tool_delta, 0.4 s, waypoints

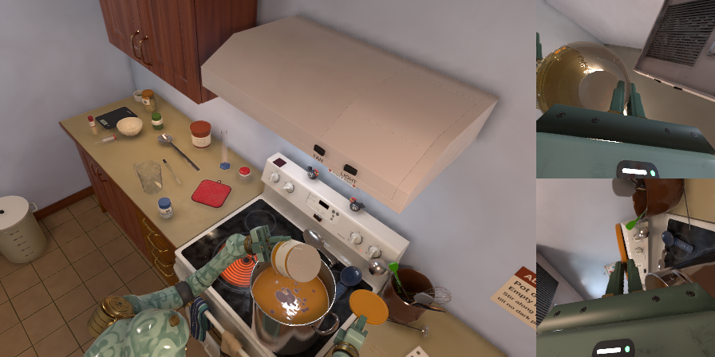R 348 1015 462, 53 26 80, -15 97 -22, 8. L 123 913 669, 77 -58 -28, -32 -72 62, 7. Base. Camera 1375, 5 69 72, 100 -7 0

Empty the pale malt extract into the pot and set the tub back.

R500500500500500500492 L499500501501500501493
